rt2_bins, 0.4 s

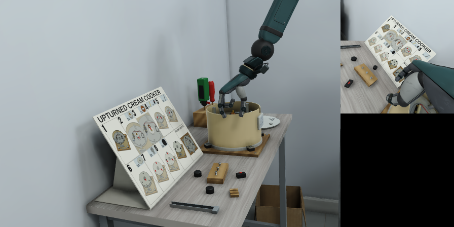R 379 -425 173, 11 6 -99, 42 -91 0, 25, tips 15 19 124, 15 75 125, 7 43 74. Base. Camera 1490 23 499, -82 -52 -25, -51 86 -10

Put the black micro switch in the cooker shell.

0 174 157 81 126 133 162 188 128 128 128 128 128 128 128 128 128 128 128 128
